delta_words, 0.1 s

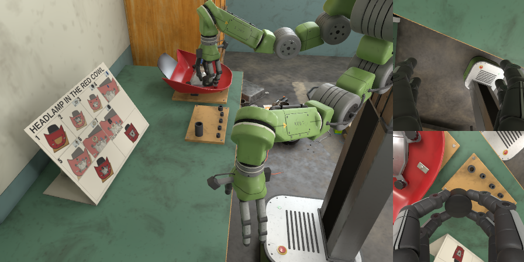R 35 584 1097, -2 100 0, 58 1 -81, 23, tips 19 -19 145, 18 19 145, -18 19 145, -18 -19 145. L 103 605 461, 0 100 0, -20 0 98, 126, tips 18 74 147, 18 -74 147, -18 -74 147, -18 74 147. Base. Camera 730, -1 61 79, 100 2 0

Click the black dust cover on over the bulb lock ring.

R left 6 up 15 away 60 tipaway 0 close 16t499519492i500473488m500472487r500528487 L away 1 tipaway 0 B500500500
